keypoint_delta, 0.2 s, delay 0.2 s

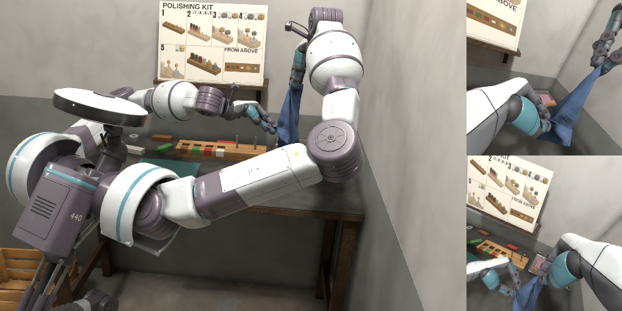R 215 392 1418, -21 98 3, 12 0 99, 0, tips 20 50 154, 30 61 154, 6 61 155. L 149 562 1426, 78 58 -23, -28 0 -96, 3, tips 22 -45 153, 30 -66 156, 6 -71 155. Base. Camera 1582, 1 43 91, 100 -3 0

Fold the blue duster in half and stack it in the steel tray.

R500500500t504523491i499485494m501492496 L500500500501500504499500496t499497500i500505499m500510499
